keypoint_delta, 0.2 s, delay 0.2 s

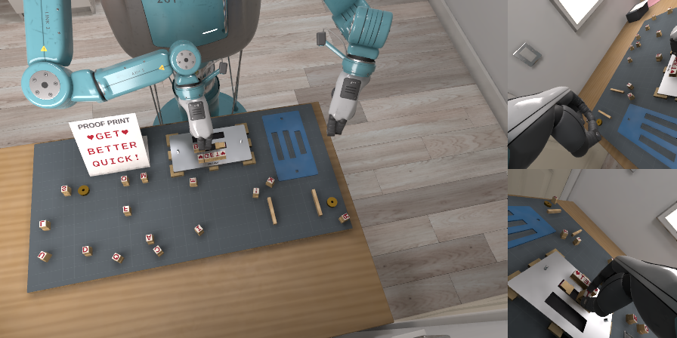R -84 812 461, 0 100 0, 21 0 -98, 3, tips 15 34 124, 16 58 125, 6 44 70. L 209 692 442, 0 100 0, 22 0 98, 0, tips 17 -42 106, 19 -54 107, 7 -44 68. Base. Camera 876, 4 90 43, 100 -5 0

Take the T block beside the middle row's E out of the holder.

R469482511500500495498500504t501512496i501490497m500500495 Lt500499500i500501499m499500499
